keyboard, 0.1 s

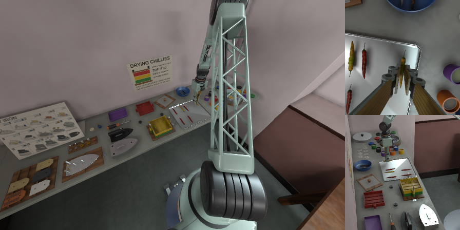R 238 789 878, 0 100 0, 87 0 49, 11. Base. Head -28 49. Camera 838, 0 75 66, 100 0 0

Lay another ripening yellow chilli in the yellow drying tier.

> a12 r15 s11 x2
